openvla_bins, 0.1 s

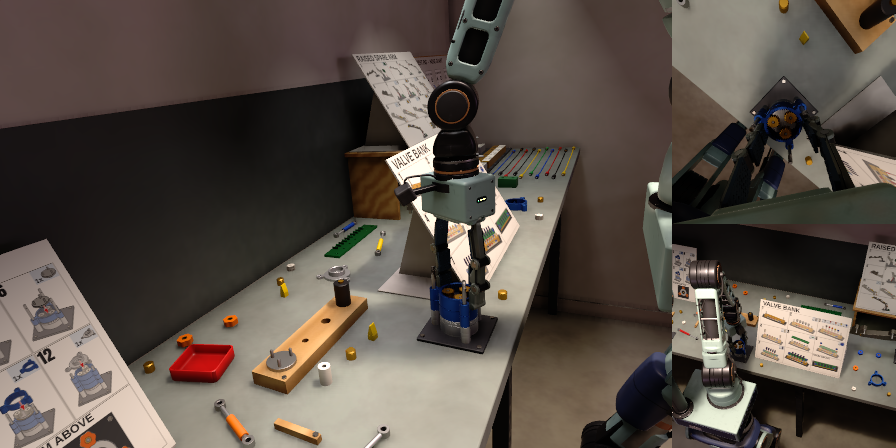R 195 100 695, 12 94 31, -49 -22 85, 58. Base. Camera 411, -12 -94 -31

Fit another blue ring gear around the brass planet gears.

128 128 128 128 129 128 126 128 128 128
